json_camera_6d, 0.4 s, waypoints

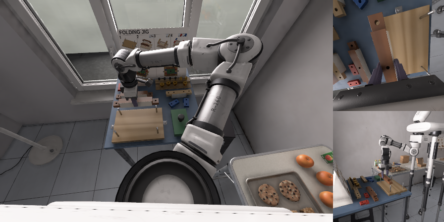R -154 -49 644, 0 57 82, 9 82 -57, 32. Base. Head 1 55. Camera 619, 0 -58 -82
{"arm": {"position": [-0.154, -0.049, 0.644], "rotation": [0.996, -0.074, 0.051, 0.090, 0.817, -0.569], "gripper": 0.032}, "base": [0.000, 0.000, 0.000], "head": [0.022, 0.958]}

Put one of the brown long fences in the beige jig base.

{"arm": {"position": [-0.153, -0.038, 0.649], "rotation": [0.996, -0.073, 0.052, 0.090, 0.815, -0.573], "gripper": 0.019}, "base": [0.000, 0.000, 0.001], "head": [0.027, 0.957]}
